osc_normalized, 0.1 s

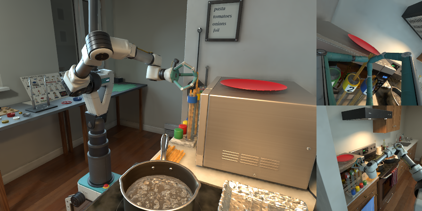R 729 -68 1248, 97 -22 6, -23 -97 4, 3, tips 0 -9 163, 2 5 167, -7 5 167. Base. Camera 949 -994 1384, -41 86 -29, 90 44 2

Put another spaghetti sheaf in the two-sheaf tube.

[0.000, 0.000, -0.032, 0.000, 0.000, 0.000, 1.00, 0.000, 0.000, 0.000, 0.000, 0.000, 0.000, 0.000, 0.000, 0.000, 0.000, 0.000, 0.000]
